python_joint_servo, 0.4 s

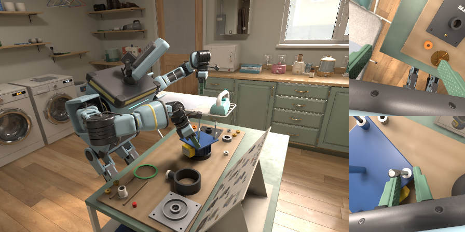R joints 132 33 -96 108 82 -64 -141, 554 -62 117, 38 30 -88, 63 -78 0, 22. L joints 157 73 -94 115 113 -113 62, 387 378 243, 0 1 -100, 27 -96 -1, 110. Torso joints 360. Base. Camera 931 -845 633, -49 78 -39, 86 52 -5
right.servo_j([2.311, 0.584, -1.682, 1.880, 1.430, -1.117, -2.465])
right.gripper.move(0.022)
left.servo_j([2.732, 1.271, -1.648, 2.010, 1.979, -1.967, 1.086])
left.gripper.move(0.110)
torso.move(0.360)
base.move(0.000, 0.000, 0.000)

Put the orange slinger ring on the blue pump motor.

right.servo_j([2.319, 0.582, -1.674, 1.871, 1.450, -1.130, -2.476])
right.gripper.move(0.027)
left.servo_j([2.724, 1.272, -1.649, 2.021, 1.976, -1.957, 1.092])
left.gripper.move(0.100)
